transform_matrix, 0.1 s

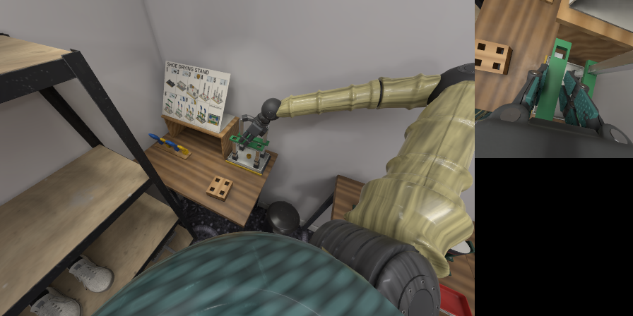R 669 -330 206, 37 30 -88, 62 -78 0, 31. Base. Head -25 48. Camera 122 -34 753, 61 -28 -74, -41 -91 0
matrix: 0.688 0.624 0.370 0.669 0.548 -0.781 0.299 -0.330 0.475 -0.003 -0.880 0.206; gripper: 0.031
base: 0.000 0.000 0.000
head: -0.428 0.839

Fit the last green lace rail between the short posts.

matrix: 0.688 0.624 0.371 0.669 0.549 -0.782 0.296 -0.330 0.474 0.000 -0.880 0.201; gripper: 0.020
base: 0.000 0.000 -0.001
head: -0.426 0.839
